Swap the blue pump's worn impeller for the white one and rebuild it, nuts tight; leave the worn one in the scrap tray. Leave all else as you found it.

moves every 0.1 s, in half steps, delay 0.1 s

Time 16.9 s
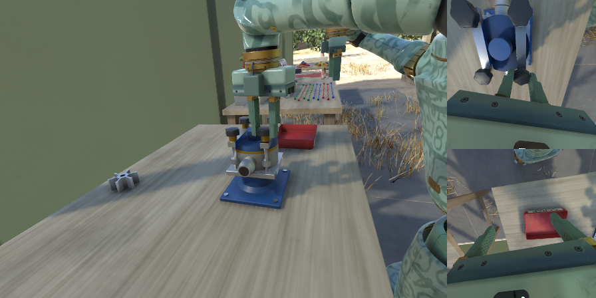C521 R594526465500600500472500404110e641493516 L517540364500600500587500450029e557493305

L502500502501382496500
L502500502501384496500
L500500502501384496500
L500500502501382496500
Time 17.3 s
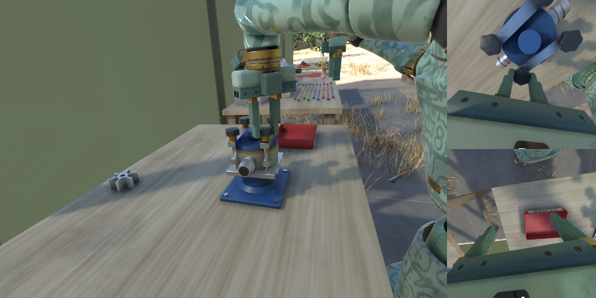C521 R594526465500600500472500404110e641493516 L517540364500600500593500537029e556495304

L500500500501382496500
L500500500501384496500e492522501
L500500500502382498500
L500500500502382498500
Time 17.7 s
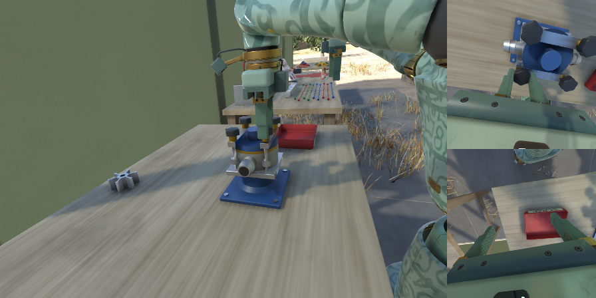C521 R594526465500600500472500404110e641493516 L517540364501600500530500595029e555498305

L500500500502384498500
L500500500502382498500
L500500500500382498500
L500500498500384498500
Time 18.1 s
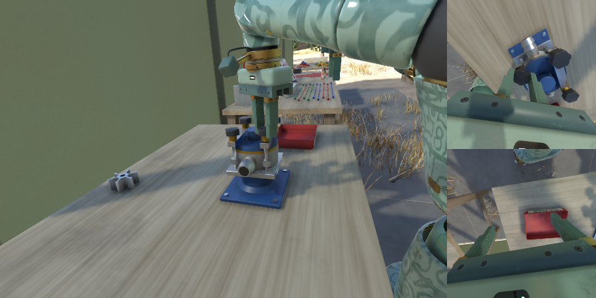C521 R594526465500600500472500404110e641493516 L517540365501600500443500582029e553502305

L500500498500384498500
L500500498499382496500
L502500498499382496500
L502500498499384496500
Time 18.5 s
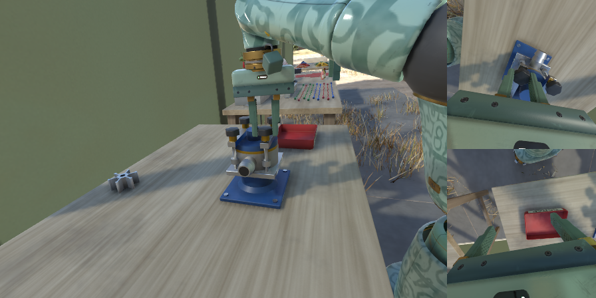C521 R594526465500600500472500404110e641493516 L517540365500600500400500508029e552505305

L502500498501384496500
L504500497501382496500
L504500497501382496500
L504500499501400496512e493530509
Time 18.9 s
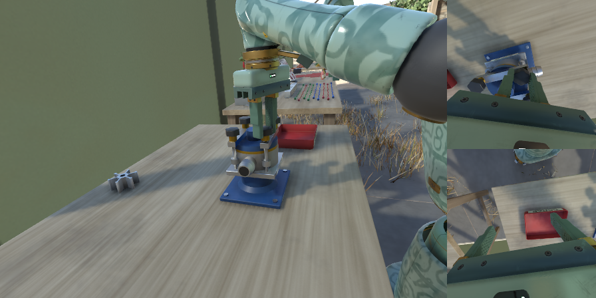C521 R594526465500600500472500404110e641493516 L517540365499600500432499427029e551509306

L504500499501482496500
L502500500502570498500
L502498500502610500500
L502498500502618502500
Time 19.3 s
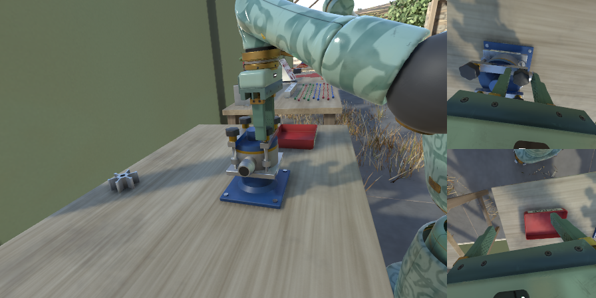C521 R594526465500600500472500404110e641493516 L517540364501600500444501417041e551511307

L502498500502618502500
L502498500500616502500
L500498500500616502500
L500498500502618502500
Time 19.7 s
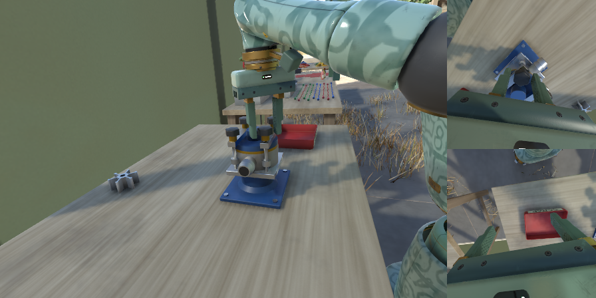C521 R594526465500600500472500404110e641493516 L517540365501600500400501492041e552506306

L502498500502616502500
L502498500500616502500
L502498500500618502500
L500498500500618502500
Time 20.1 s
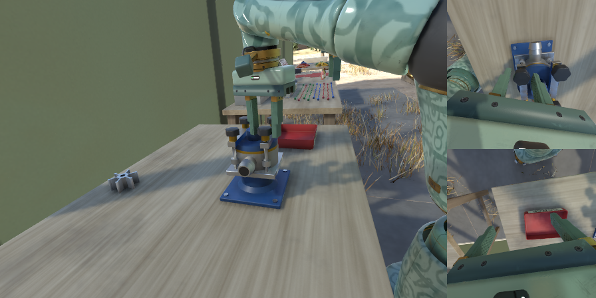C521 R594526465500600500472500404110e641493516 L517540365501600500431500573041e553502305

L500498498502616502500
L502498498502616502500
L502500500500618502500
L500498500500616502500
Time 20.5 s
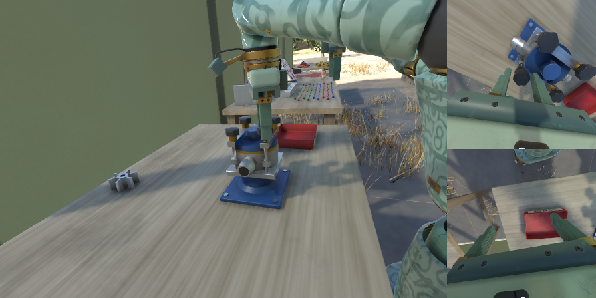C521 R594526465500600500472500404110e641493516 L517540364501600501514499599041e554499305

L500498500502616502500
L502498500502618502500
L502500498500616502500
L500498500500616502500
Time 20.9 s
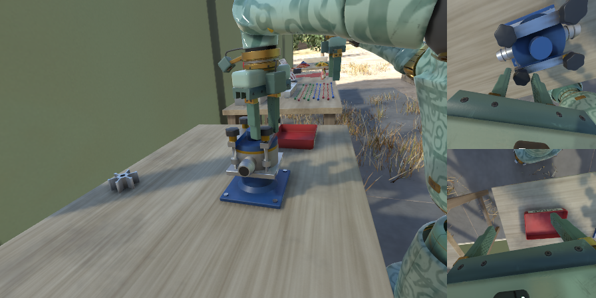C521 R594526465500600500472500404110e641493516 L517540364501600501586499550041e555496305

L502498500502616502500
L502498500502616502500
L502498500500616502500
L500500500500618502500
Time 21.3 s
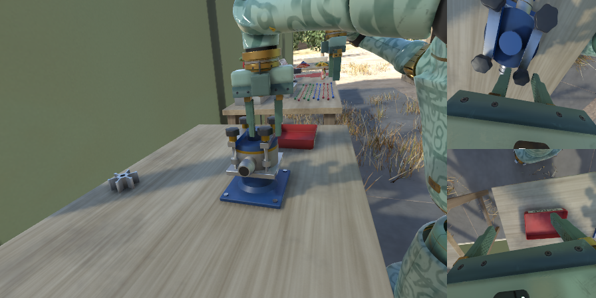C521 R594526465500600500472500404110e641493516 L517540364501600501593499464041e556493305

L500500500500618502500
L500498498500608502500
L502498500500566500500
L502498500500522500500
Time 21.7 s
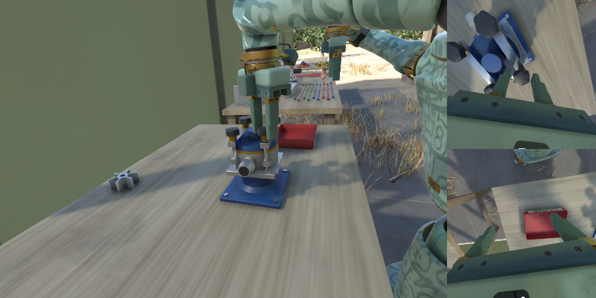C521 R594526465500600500472500404110e641493516 L517540364501600501532500405041e557491305

hold
hold
L502498500500450500460
L502500500500400498500
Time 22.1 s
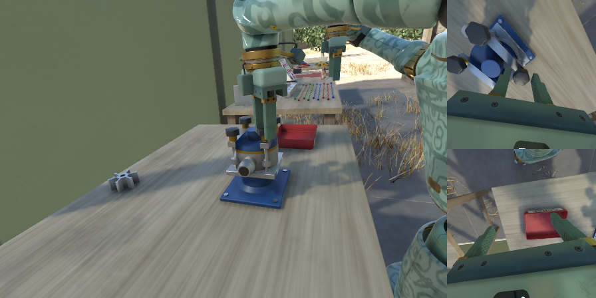C521 R594526465500600500472500404110e641493516 L517540364501600501523500403041e557491305

L502500500500384498500
L502500500500382498500
L502500500500382498500
L502500500500382498500
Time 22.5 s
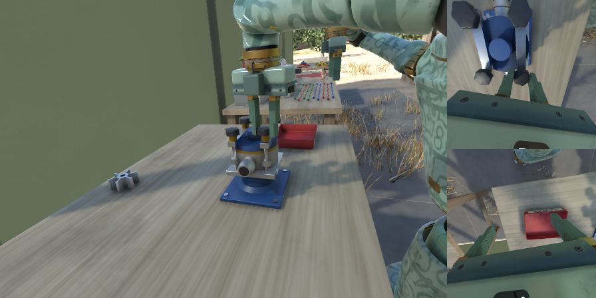C521 R594526465500600500472500404110e641493516 L517540364500600501587500450029e557493305

L502500500499384496500
L502500500499384496500
L502500500499382496500
L502500500499382496500
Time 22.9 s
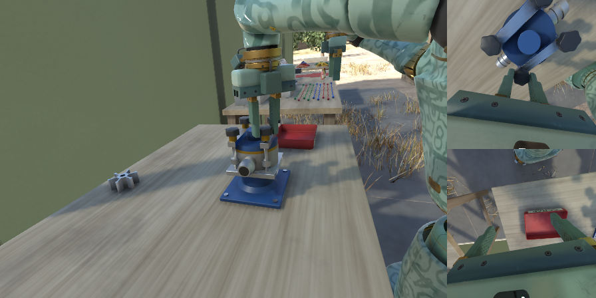C521 R594526465500600500472500404110e641493516 L517540364500600500593500536029e556495305

L502500500501384496500
L502500500501384496500
L502500500501382496500
L500500500502382498500
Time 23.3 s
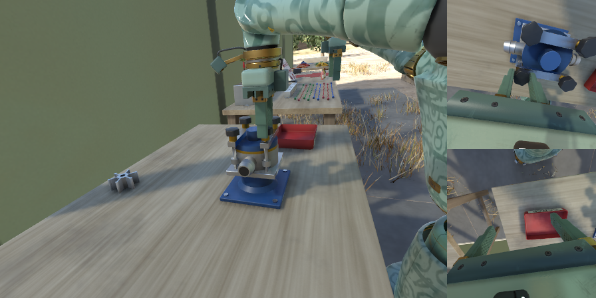C521 R594526465500600500472500404110e641493516 L517540365500600500529500596029e555497305

L500500500502384498500
L500500500502384498500
L500500500502382498500
L502500500502382498500
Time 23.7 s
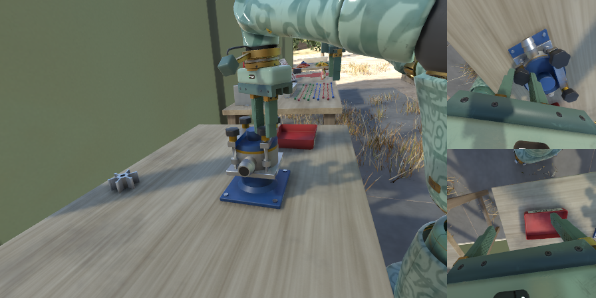C521 R594526465500600500472500404110e641493516 L517540365501600500444500583029e554500305

L502500500500384498500
L502500500500384498500e492526503
L502500500500384498500
L502500500500384498500
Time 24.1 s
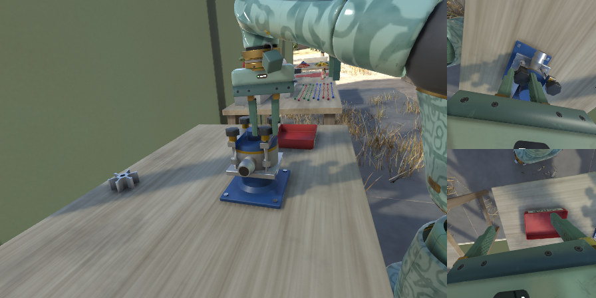C521 R594526465500600500472500404110e641493516 L517540365500600500400500508029e553504305

L502500500501384496500
L502500500501384496500
L502500500501394496500
L502500500501404496500
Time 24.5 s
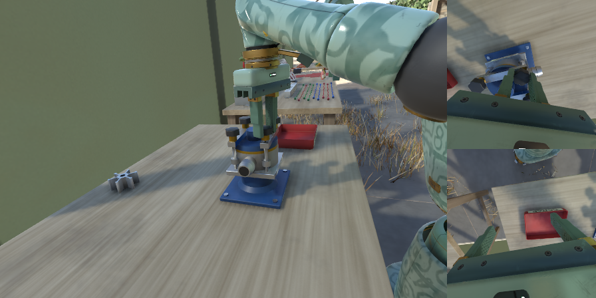C521 R594526465500600500472500404110e641493516 L517540365500600500431500427029e551509306

L502500500501448496512e493524509
L502500500502532498500
L502500500502596500500
L502500500502618500500e508474489
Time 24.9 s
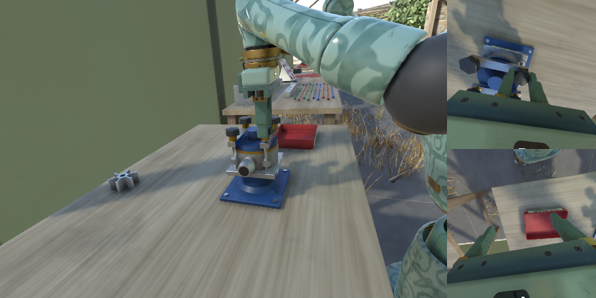C521 R594526465500600500472500404110e641493516 L517539365500600500456500410029e550511307

L502500500502620500500
L502498500502618500500
L502498500502616502500
L500498500502616502500
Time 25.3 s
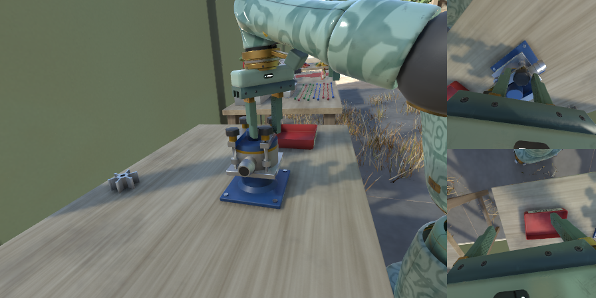C521 R594526465500600500472500404110e641493516 L517540365501600500402501479041e552506306

L500498500500616502500
L502498500500616502500
L502498500502618502500
L500498498502618502500
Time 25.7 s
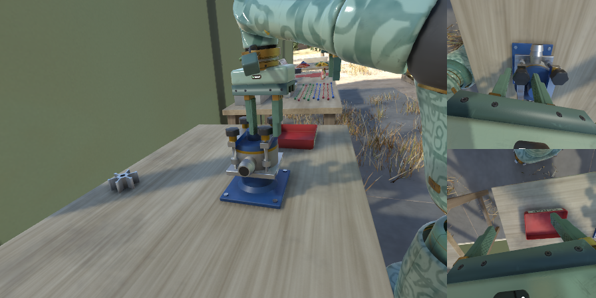C521 R594526465500600500472500404110e641493516 L517540365501600500430501571041e553501305

L500498498500616502500
L502498500500616502500
L502500500500616502500
L502498500502616502500
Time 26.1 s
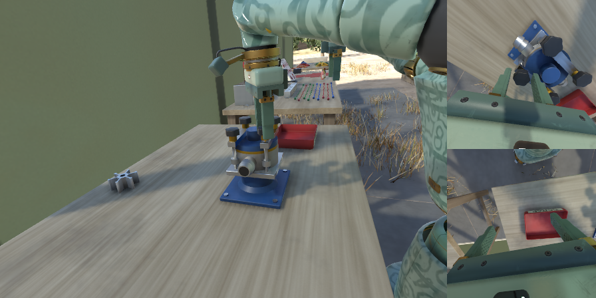C521 R594526465500600500472500404110e641493516 L517540365501600500501500600041e554498305

L500498500502616502500
L500498500500616502500
L502500500500616502500
L502498500502618502500
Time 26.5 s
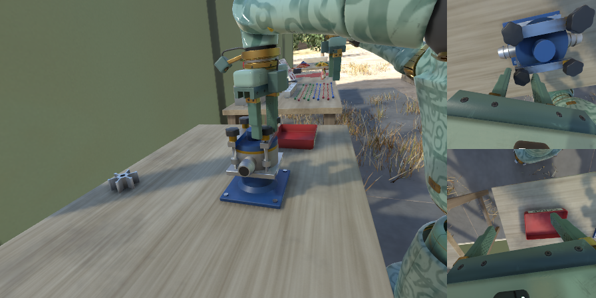C521 R594526465500600500472500404110e641493516 L517540364501600500579499562041e555495305

L502498498502618502500
L500498498500616502500
L500498500500616502500
L500500500500616502500
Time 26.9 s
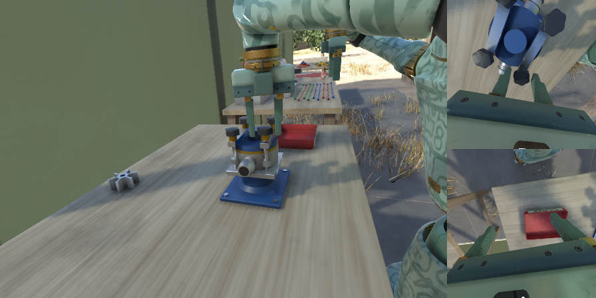C521 R594526465500600500472500404110e641493516 L517540364501600501597499477041e556493305

L502498500500616502500
L502498500500616502500
L502498500500572500460
L502498500500478498500
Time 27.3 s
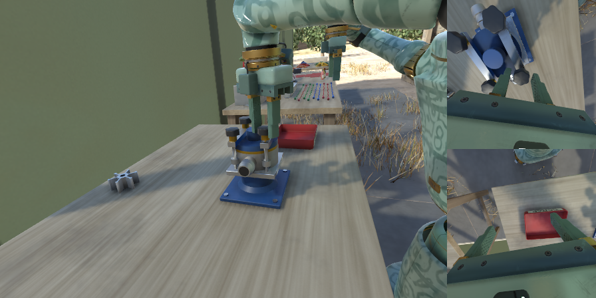C521 R594526465500600500472500404110e641493516 L517540364500600501543500410041e557491305

L500500500500408498500
L500500500500386500500
L500500500500382498500
L502500500500382498500
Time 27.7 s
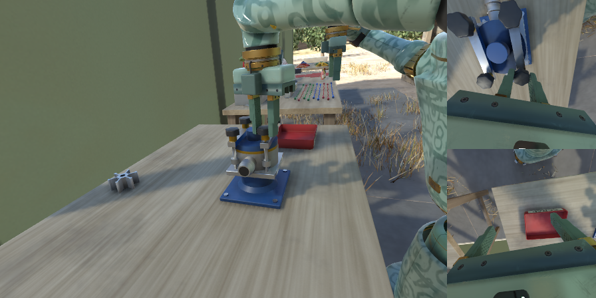C521 R594526465500600500472500404110e641493516 L517540365500600501579500439029e557492305

L502500500500384498500
L502500500500382498500
L502500500499382496500
L502500500499384496500
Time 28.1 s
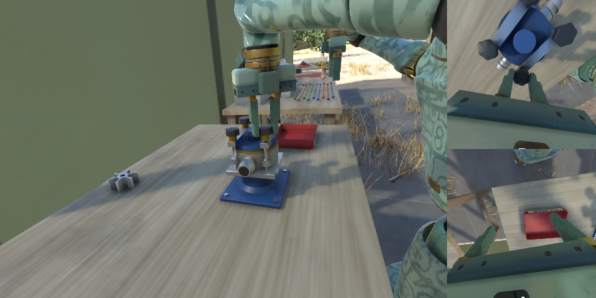C521 R594526465500600500472500404110e641493516 L517540365500600500597500524029e556494305

L502500500501384496500
L502500500501384496500
L502500500501382496500
L502500500501382496500
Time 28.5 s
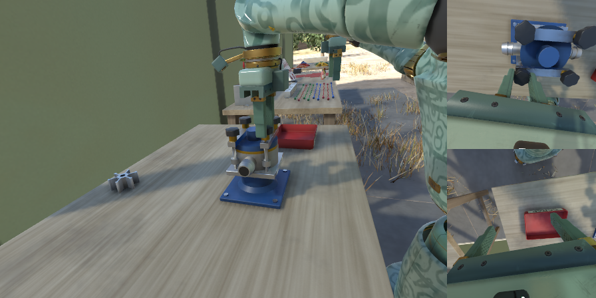C521 R594526465500600500472500404110e641493516 L517539365500600500542500591029e555496305

L502500500501384496500
L502500500502384498500
L502500500502382498500
L502500500502382498500e490524503
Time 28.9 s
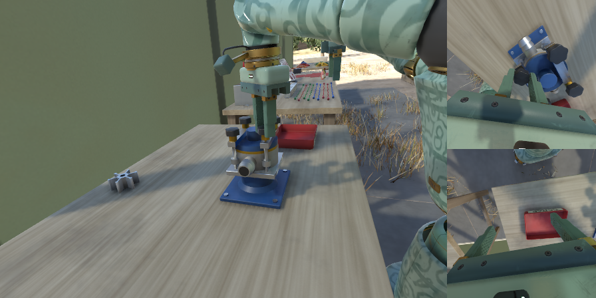C521 R594526465500600500472500404110e641493516 L517539365500600500456500590029e554499305

L502500500502384498500
L502500500502384498500
L502500500500382498500
L502500500500382498500
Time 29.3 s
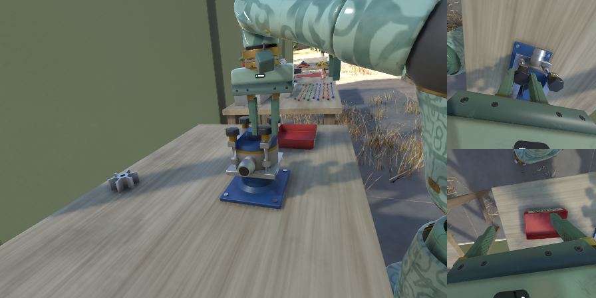C521 R594526465500600500472500404110e641493516 L517539365500600500402500521029e553503305

L502500500502384498500
L502500500500384498500
L502500500499388496500
L502500500500400498500
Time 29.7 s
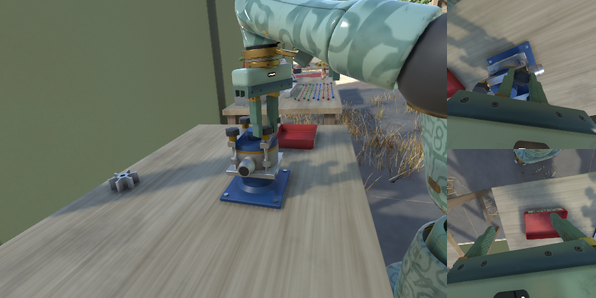C521 R594526465500600500472500404110e641493516 L517539365500600500423500437029e552507306

L502500500500410498500e493526509
L502496500500442498500
L502492500500478498500e497508507
L502492500500496500500
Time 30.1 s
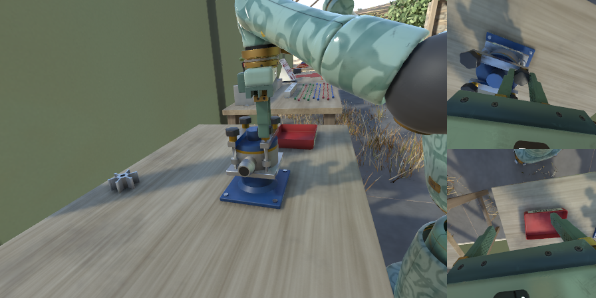C521 R594526465500600500472500404110e641493516 L517539365501600501476501403029e550512307

hold
hold
hold
L504474499500524500500
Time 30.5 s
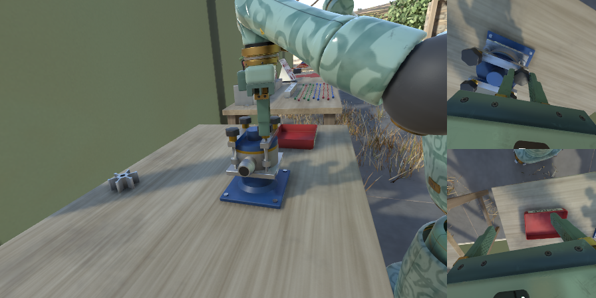C521 R594526465500600500472500404110e641493516 L517538365501600501478501402029e550512308

L507454495500550502500
L528462482500562502500e517456475
L550482467500570502500
L566494456500584500500
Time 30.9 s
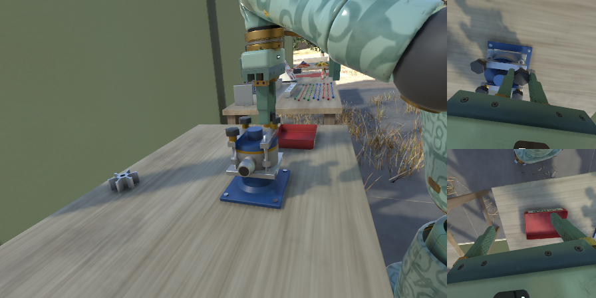C521 R594526465500600500472500404110e641493516 L519532363501600500449501414029e552505305

L574502451500596500500
L572520453500600500500
L563540459500600500500
L546554469500600500500
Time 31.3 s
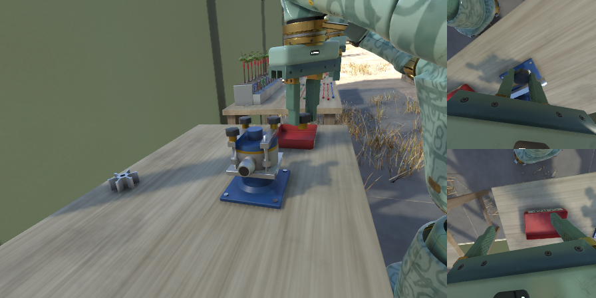C521 R594526465500600500472500404110e641493516 L534533353500600501405500467029e559505291

L531560479500598500500
L520566487500600500500
L515574492500602500500
L509584495500602502500
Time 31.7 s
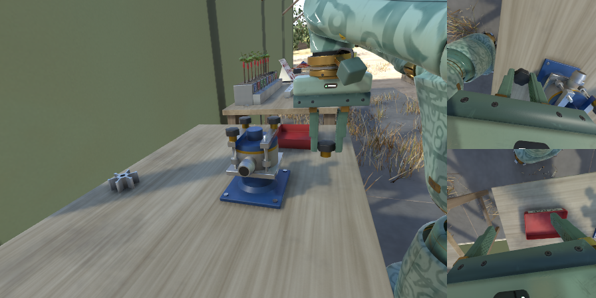C521 R594526465500600500472500404110e641493516 L542547348501600501409500542029e564511282

L506590497500602502500
L504588499500594502500
L502580500502580502500
L502558500502548500500
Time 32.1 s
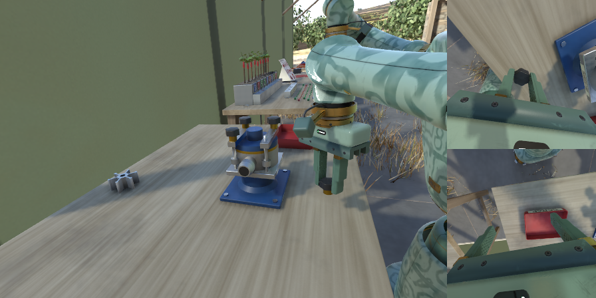C521 R594526465500600500472500404110e641493516 L544566348501600500464500593029e565518279

L500536500500518500500
L500518500
hold
L502500500500500500500
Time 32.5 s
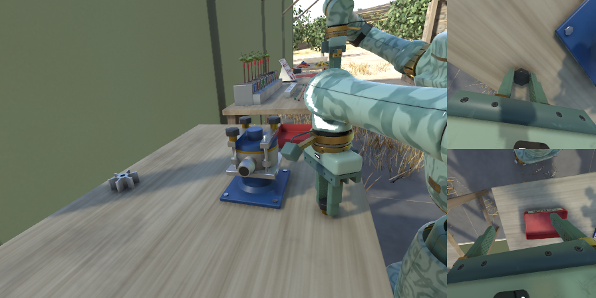C521 R594526465500600500472500404110e641493516 L544575348501600500486500599029e565521279

hold
L502500500500500500515
hold
hold
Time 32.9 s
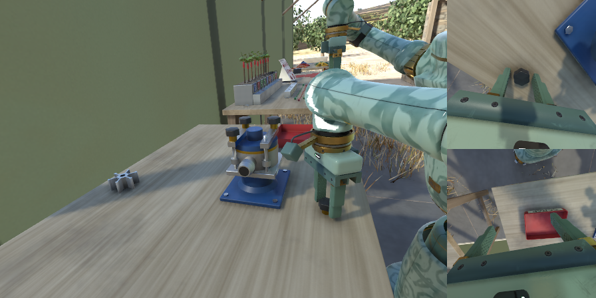C521 R594526465500600500472500404110e641493516 L544576348501600500486500599044e565521279

hold
L500494500500502500500
L500472500500518500500
L500446500500540500500
L500422500500568502500
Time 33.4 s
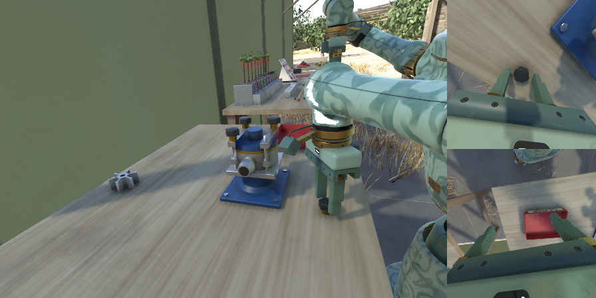C521 R594526465500600500472500404110e641493516 L543572348501600500496500600044e565520279

L500408502502590502500
L497408507500600500500
L492416511500600500500
L486426518500600502500
